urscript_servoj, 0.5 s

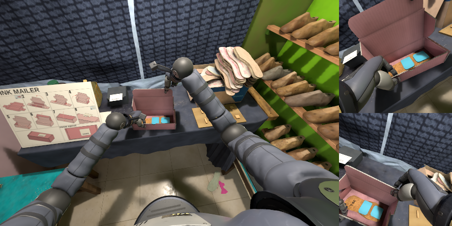R joints 47 13 -32 96 20 -92 48, 631 -84 954, 5 24 -97, 99 -15 2, 0, tips 15 40 125, 16 56 126, 6 43 74, -10 40 66, -21 39 60. L joints 27 22 -39 101 25 -67 40, 546 54 796, -3 -29 -96, -99 15 -2, 0, tips 16 -39 123, 17 -49 125, 6 -45 62, -10 -43 56, -22 -42 51. Torso joints 669. Base. Head -10 50. Camera 123 -13 1376, 64 -11 -76, -17 -98 0
servoj([0.8196, 0.2351, -0.5528, 1.6756, 0.3538, -1.6030, 0.8377]) # right
rq_move(255) # right
set_thumb([0.015, 0.040, 0.125]) # right
set_index([0.016, 0.056, 0.126]) # right
set_middle([0.006, 0.043, 0.074]) # right
set_ring([-0.010, 0.040, 0.066]) # right
set_little([-0.021, 0.039, 0.060]) # right
servoj([0.4631, 0.3806, -0.6782, 1.7673, 0.4438, -1.1748, 0.6913]) # left
rq_move(255) # left
set_thumb([0.016, -0.039, 0.123]) # left
set_index([0.017, -0.049, 0.125]) # left
set_middle([0.006, -0.045, 0.062]) # left
set_ring([-0.010, -0.043, 0.056]) # left
set_little([-0.022, -0.042, 0.051]) # left
set_torso([0.669])
set_base([0.000, 0.000, 0.0000])
set_head([-0.1757, 0.8717])

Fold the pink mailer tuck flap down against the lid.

servoj([0.5705, 0.3482, -0.6860, 1.9265, -0.1280, -1.1948, 0.9935]) # right
set_thumb([0.018, 0.070, 0.111]) # right
set_index([0.021, 0.029, 0.112]) # right
set_middle([0.006, 0.044, 0.070]) # right
set_ring([-0.010, 0.040, 0.062]) # right
set_little([-0.021, 0.039, 0.056]) # right
servoj([0.4550, 0.3759, -0.6871, 1.7397, 0.4393, -1.1590, 0.6840]) # left
set_thumb([0.021, -0.076, 0.102]) # left
set_index([0.025, -0.014, 0.100]) # left
set_middle([0.006, -0.045, 0.063]) # left
set_little([-0.021, -0.042, 0.051]) # left
set_base([0.000, 0.000, -0.0002])
